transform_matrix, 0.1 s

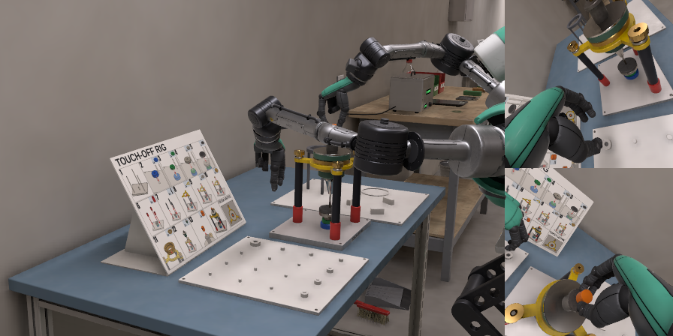R 522 6 294, 0 -1 -100, 100 -7 0, 14, tips 16 30 124, 24 58 126, 7 59 125, -10 43 56, -22 41 51. L 590 205 172, 0 0 -100, -34 94 0, 33, tips 15 -23 124, 24 -71 125, 6 -71 125, -10 -40 66, -21 -39 59. Base. Camera -87 1592 587, 46 -86 -24, -88 -47 1
right matrix: 0.075 0.997 -0.003 0.522 0.997 -0.075 -0.008 0.006 -0.008 -0.002 -1.000 0.294; gripper: 0.014; thumb: 0.016 0.030 0.124; index: 0.024 0.058 0.126; middle: 0.007 0.059 0.125; ring: -0.010 0.043 0.056; little: -0.022 0.041 0.051
left matrix: -0.941 -0.337 0.002 0.590 -0.337 0.941 -0.001 0.205 -0.001 -0.001 -1.000 0.172; gripper: 0.033; thumb: 0.015 -0.023 0.124; index: 0.024 -0.071 0.125; middle: 0.006 -0.071 0.125; ring: -0.010 -0.040 0.066; little: -0.021 -0.039 0.059
base: 0.000 0.000 0.000

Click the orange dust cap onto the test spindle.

right matrix: 0.076 0.997 -0.002 0.521 0.997 -0.076 -0.008 0.006 -0.008 -0.001 -1.000 0.288; gripper: 0.000; thumb: 0.018 0.048 0.118; index: 0.021 0.047 0.122; middle: 0.006 0.050 0.121; ring: -0.011 0.043 0.056; little: -0.021 0.041 0.051
left matrix: -0.941 -0.337 0.002 0.590 -0.337 0.941 -0.001 0.205 -0.002 -0.001 -1.000 0.172; thumb: 0.015 -0.022 0.124; little: -0.021 -0.040 0.059
